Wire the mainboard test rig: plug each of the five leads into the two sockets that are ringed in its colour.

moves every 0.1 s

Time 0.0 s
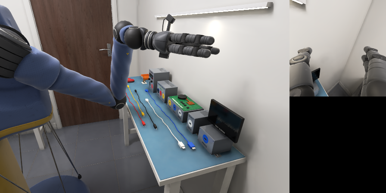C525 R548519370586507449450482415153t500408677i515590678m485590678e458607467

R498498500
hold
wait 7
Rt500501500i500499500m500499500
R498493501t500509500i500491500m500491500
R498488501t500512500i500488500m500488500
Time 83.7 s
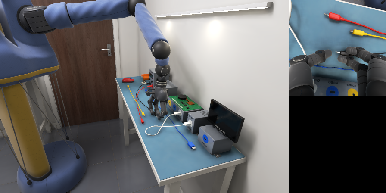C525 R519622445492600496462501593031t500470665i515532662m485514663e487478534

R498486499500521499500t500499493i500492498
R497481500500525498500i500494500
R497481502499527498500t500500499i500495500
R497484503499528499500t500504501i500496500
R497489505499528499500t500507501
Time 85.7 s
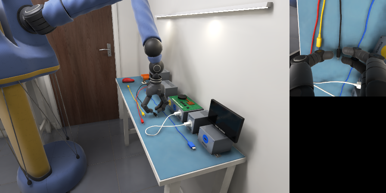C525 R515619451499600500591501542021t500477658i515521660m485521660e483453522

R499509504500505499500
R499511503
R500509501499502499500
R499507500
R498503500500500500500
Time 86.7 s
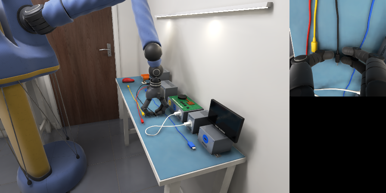C525 R515625453500600499593500538017t500480658i515519660m485519660e484456520

hold
Rt500503500i500496500m500496500
Rt500502501i500496501m500496501
Rt500498501i500496501m500501501
Rt500497500i500496500
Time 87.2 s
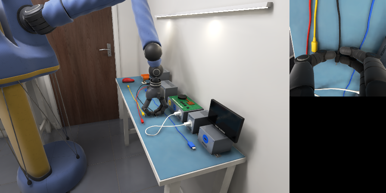C525 R515625453500600499593501538010t500483659i515514660m485516660e484456520

Rt500499500i500499500m500499500
Rt500509496i500495497m500493497
Rt500518490i500488493m500486493
Rt500522485i500483489m500481489
Rt500521486i500483490
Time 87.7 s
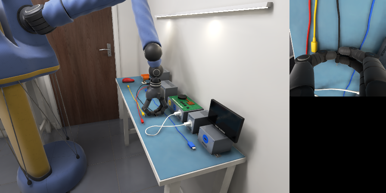C525 R515625453500600499593501538005t500486657i515511658m485514659e484456520

hold
Rm500481490
hold
R499499500
hold
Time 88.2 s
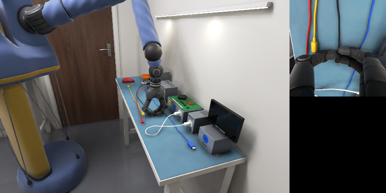C525 R515625453500600499593501538004t500486657i515511658m485514659e484456520

hold
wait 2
R498490500501496499500
R498480502502491499500
R498468507503485498500
R498461512504481498500
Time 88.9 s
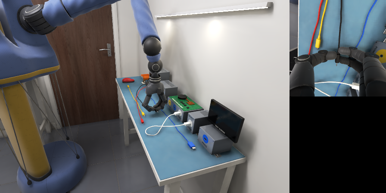C525 R515616455502600502585497552004t500486657i515511658m485514659e482451523

R496458523505476498500
R494462533506473498500
R493470543506472497500
R493478548506472497500
R493486552506472498500
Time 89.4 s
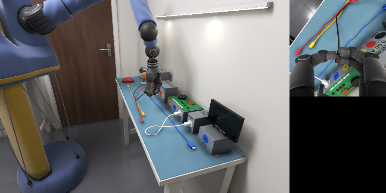C525 R513600475503599513551487585004t500486657i515511658m485514659e475440536

R493492553506472498500
R493498553507472498500
R493503552507472497500
R495511550507472497500
R497518547506472497500
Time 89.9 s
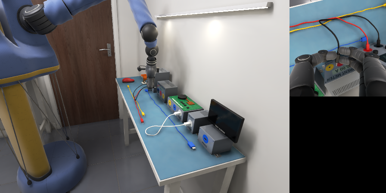C525 R511603503498597524502476597004t500486657i515511658m485514659e471441549

R501524537506474498500
R503527527505477498500
R504525514504482498500
R503520508504487498500
R501511503
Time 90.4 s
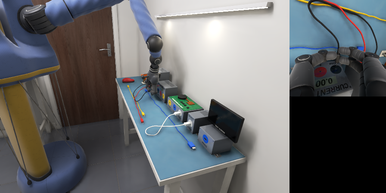C525 R513616514492595529469470590004t500486657i515511658m485514659e475453552

hold
R498498499500500500500
hold
hold
hold
R500498500
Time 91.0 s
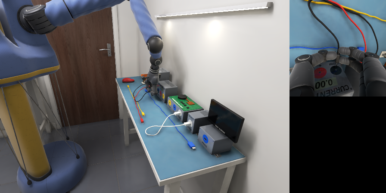C525 R513616514492595529468470590004t500486657i515511658m485514659e476454551

R501497500
R502497500
R503497500
R503497500500499499500
R503497501
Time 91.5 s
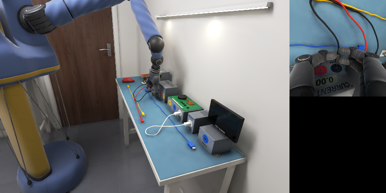C525 R515616514492595529468470590004t500486657i515511658m485514659e476454551

R503497501
R503498501
R503498501
R503499501
R503498501
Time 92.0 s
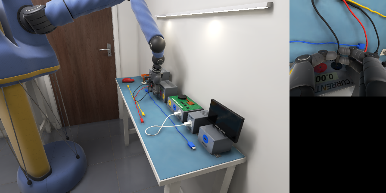C525 R517616514492595529467470590004t500486657i515511658m485514660e476455551

R504498501
R504498501
R504497501
R503497501
R504497501
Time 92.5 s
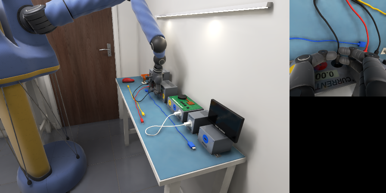C525 R519616515492595529467470590004t500486657i515511658m485514660e477455550

R505498502
R505498502
R505497501
R504497501
R504497501500500500500
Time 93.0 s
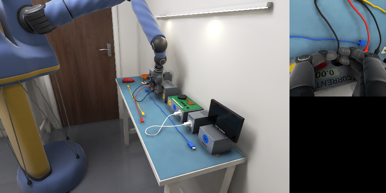C525 R520616515492595529468470590004t500486657i515511659m485515660e477455550

hold
hold
R501497500
R499497500
R497497499
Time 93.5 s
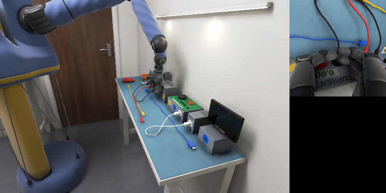C525 R520616515492595529468470590004t500486657i515511659m485514660e477455550

R496497499
hold
hold
Rt500518488i500485492m500482490
R497498499t500508494i500494496m500491495
Rt500497500i500505501m500502499
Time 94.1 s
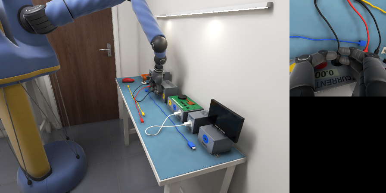C525 R520616515492595529467470590004t500486657i515511659m485514660e477455550

Rt500492501i500509501m500506500
Rt500492501i500510501m500506500
Ri500507501m500505500
Rt500498500i500502500m500502500
Rm500499500
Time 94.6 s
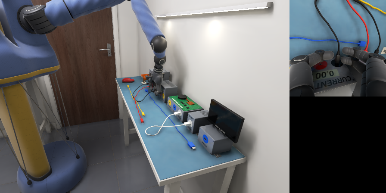C525 R519616515492595529468470590021t500478658i515521660m485521660e477455550

Ri500499500m500499500
hold
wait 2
R497492497
R495486494500501500500
R493485491499506500500
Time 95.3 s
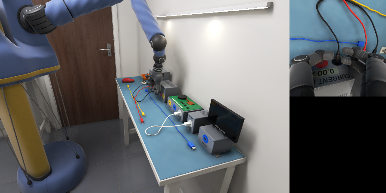C525 R518613513492595529469470590020t500478658i515520660m485520660e476453550

R492487487498512501500
R489490477497519502500
R487492467496523503500
R486494459495525503500
R486497455495526503500
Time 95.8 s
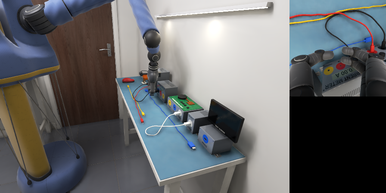C525 R512609498498597524506476597020t500478658i515520660m485520660e475447545

R486499452495526503500
R486501450495526503500
R487501451495526503500
R487502450495526503500
R487503451495526503500
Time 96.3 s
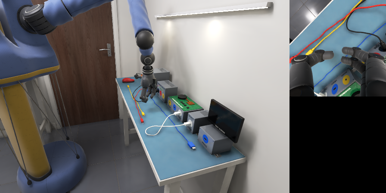C525 R506610472503599516552485584020t500478658i515520660m485520660e478446533

R487503452495525503500
R487504452495526503500
R488504452494526503500
R488506453494526503500
R488506457495526502500
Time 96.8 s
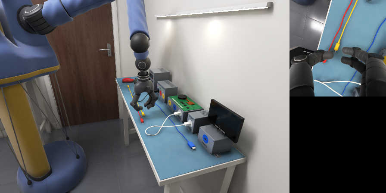C525 R500614447502600506585495552020t500478658i515520660m485520660e482449520

R489506463495524502500
R492506471496521502500
R495505482496517502500
R496505490497512502500
R498502498498506501500
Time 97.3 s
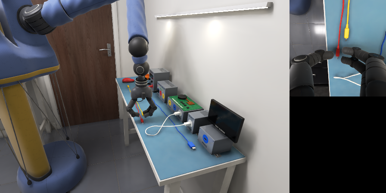C525 R497617436499600500597501523020t500478658i515520660m485520660e483452512

R499500500499502500500
R499498500
hold
R498499500t500499500i500501500m500501500
R499506501
R499513502501501500500
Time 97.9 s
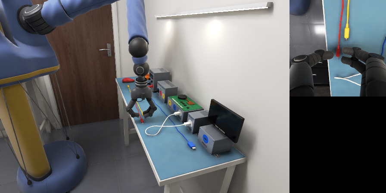C525 R497619436499600499598501522021t500477658i515521660m485521660e483452512

R499515501
R499514500
R499509499
R499504500
hold
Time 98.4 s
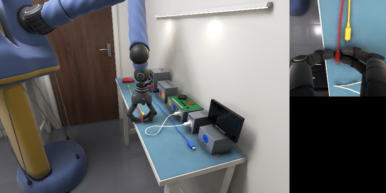C525 R497625436499600500598501521022t500477658i515521660m485521660e485456509

hold
Rt500505501i500496501m500496501
hold
Rt500505500i500495500m500496500
Rt500504500i500495500m500495500
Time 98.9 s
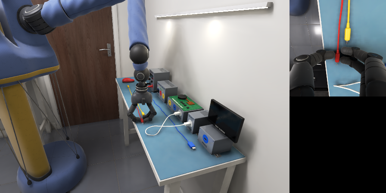C525 R497625436499600500598500521014t500482659i515517660m485517660e485456509

Ri500495500m500495500
Rt500503500i500495500m500495500
Rt500498500i500495500m500501500
Rt500503497i500497498m500496498
Rt500513492i500490494m500489494
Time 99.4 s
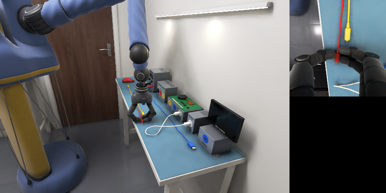C525 R497625436499600500598501521009t500482658i515512660m485515660e485456509

Rt500521487i500485490m500483490
Rt500522487i500483490m500482490
Rt500521486m500481490
hold
Ri500483490
hold
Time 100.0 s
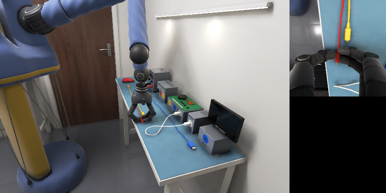C525 R497625436499600500598501521005t500485658i515510659m485514659e485456509

hold
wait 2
R499490500500496499500
R499481502501491499500
R500470506502485499500
R502464511503481498500
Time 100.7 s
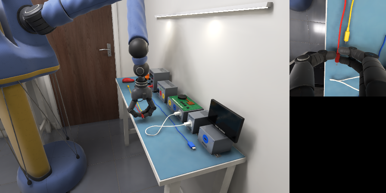C525 R497616438501600502593499536005t500485658i515510659m485514660e483453513

R504463521504477498500
R506466529504474498500
R508472538505472498500
R509480543505473498500
R510487546505473498500
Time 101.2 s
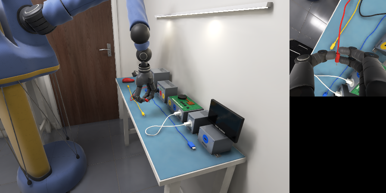C525 R502603457502599510566491575005t500485658i515510659m485514660e479444526

R510492548504473497500
R510497549504473497500
R511500550505473498500
R512504549505472498500
R512507548505472498500
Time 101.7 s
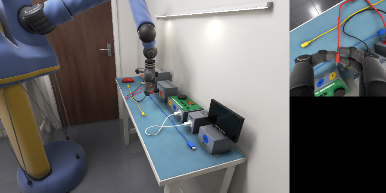C525 R509603483499598518521483596005t500485658i515510659m485514660e475444541

R512511545505473497500
R512515542505474497500
R511518533505476497500
R510520524504478498500
R508518515503482498500
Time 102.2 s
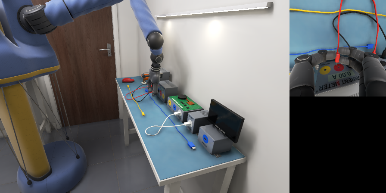C525 R515613501493597523477476594005t500485658i515510659m485514660e476453549

R506514508502487498500
R502506502501494499500
hold
hold
hold
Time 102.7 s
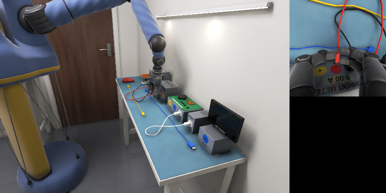C525 R517616502492597524469475592005t500485658i515510659m485514660e478457549

R499499500
R501499501
R503499501
R503498501499500499500
R503498501
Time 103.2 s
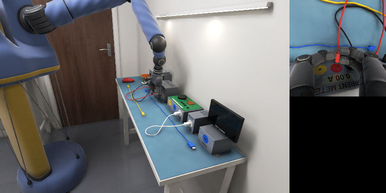C525 R518616503493597523469475592004t500485658i515510658m485514660e478457549

R503498501
R503498501
R503498501
R503498501
R503498501
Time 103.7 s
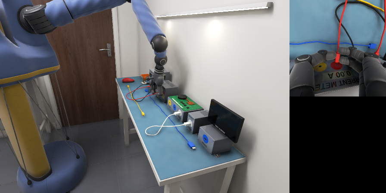C525 R521616503493597523469476592004t500485658i515510658m485514660e478457549

R503498501
R503498501
R504498502
R504498502t500522485m500480489
R504498502
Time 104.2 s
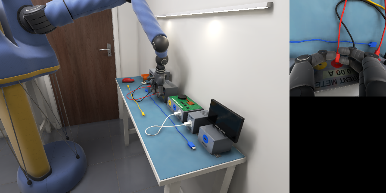C525 R522616504493597523469476592004t500485658i515510658m485514660e478457549

R505498502
R506498502
R507498503
R506498503
hold
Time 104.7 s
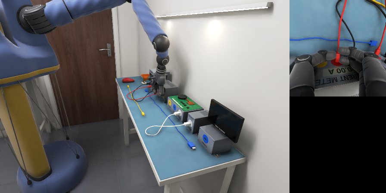C525 R523616504493597523469476592004t500485658i515510658m485514660e478458548

hold
R502498501
R500498500
R498498500
R496498500
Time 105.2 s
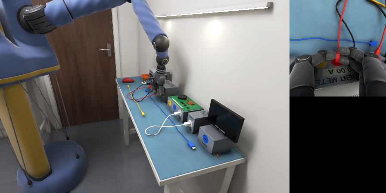C525 R523616504493597523469476592004t500485658i515510658m485514660e478457549

hold
hold
R498497500
hold
R498498499500500499500
hold
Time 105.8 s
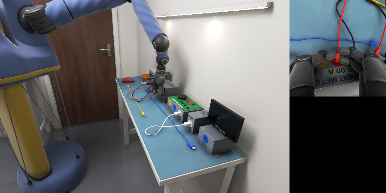C525 R523615504493597523469476592004t500485658i515510658m485513660e478457549

R499498500500500500500
hold
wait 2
Ri500483490
R498498500t500519487i500486492m500483490
R496499500t500509493i500496497m500493495
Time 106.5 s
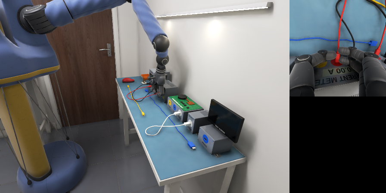C525 R523615504493597523469476592004t500485658i515510658m485513660e478457549

Rt500497499i500507501m500503499
Rt500494501i500510502m500507500
Rt500493501i500511502m500507500
Rt500494501
Rt500498500i500502500m500502500
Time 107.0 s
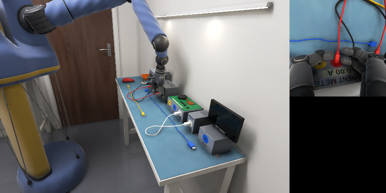C525 R522616504493597523469476592021t500477659i515521660m485521660e478457549

hold
Rt500501500i500499500m500499500
hold
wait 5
R497491497t500495500i500505500m500506500
R496485494
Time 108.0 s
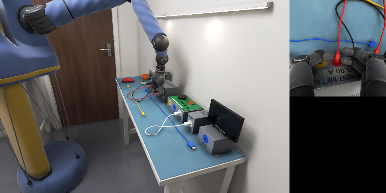C525 R522614503493597523469476592024t500476659i515522660m485522660e478457549

R497483486499500500500i500505500
R499484477498500501500
R503487464497500501500
R505490453496500501500
R507492446496500501500
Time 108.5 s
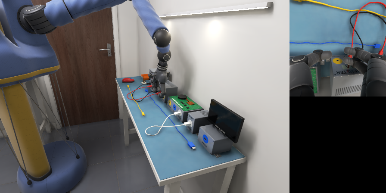C525 R523608489492598519469480593030t500473659i515526660m485526660e479455543

R507494445497500501500
R508496445497500501500
R507497445496500501500
R508497446496500500500
R508498445497500500500
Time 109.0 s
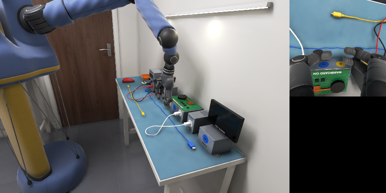C525 R528607457490599513470485594030t500473659i515526660m485526660e484461527

R508499444497500500500
R508499444497500500500
R508499445496500500500
R508499445496500500500
R508500446497500500500
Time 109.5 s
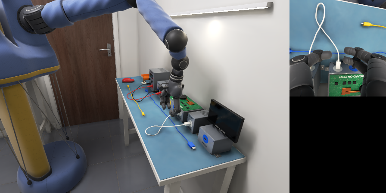C525 R533607428488599507470489595030t500473659i515526660m485526660e488468506

R508500445497501500500
R508500444496501500500
R509501445496500500500
R508501445496500500500
R508502446496500500500
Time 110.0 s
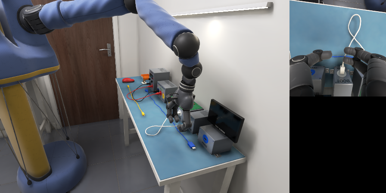C525 R537608398487599502471494595030t500473659i515526660m485526660e488476482

R507503451496500500500
R506504456496500500500
R505504466497500500500
R503505477497500499500
R501503489
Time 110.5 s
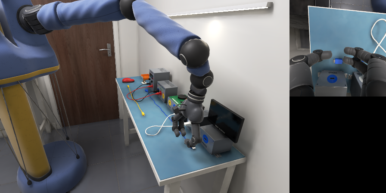C525 R541612380486599497471499596030t500473659i515526660m485526660e484483464

hold
hold
hold
hold
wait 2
R497499500
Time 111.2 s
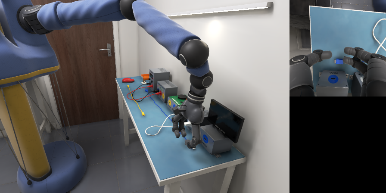C525 R541612380486599496471500596030t500473659i515526660m485526660e484484464

hold
hold
hold
R505500501500500501500
R511501502
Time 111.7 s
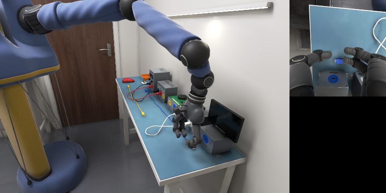C525 R542612380486599496471500596030t500473659i515526660m485526660e484484463

R517503502
R520505503499500501500
R522508503499500502500
R520509503
R513512501499500501500
